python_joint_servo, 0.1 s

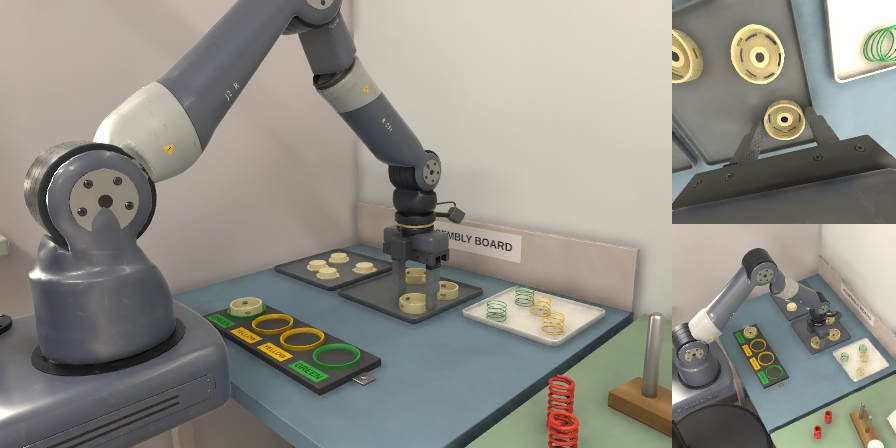R joints 3 56 79 0 45 -3, 564 -24 25, 0 0 -100, 0 -100 0, 61. Torso joints 522. Base. Camera -101 -600 365, 63 74 -23, 76 -65 -4
arm.servo_j([0.051, 0.975, 1.374, 0.006, 0.790, -0.055])
arm.gripper.move(0.061)
torso.move(0.522)
base.move(0.000, 0.000, 0.000)

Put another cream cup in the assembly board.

arm.gripper.move(0.051)
